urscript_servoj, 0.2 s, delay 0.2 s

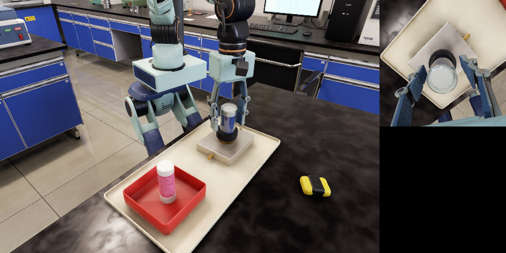R joints 47 32 44 99 -28 56 -158, 526 -129 97, 6 -3 -100, -26 -96 1, 70. Torso joints 310. Camera 905 -546 445, -67 50 -55, 61 79 -1
servoj([0.8234, 0.5553, 0.7710, 1.7306, -0.4841, 0.9772, -2.7493])
rq_move(126)
set_torso([0.310])

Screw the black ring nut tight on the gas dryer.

servoj([0.8047, 0.6473, 0.7651, 1.6778, -0.5041, 1.0249, -2.8291])
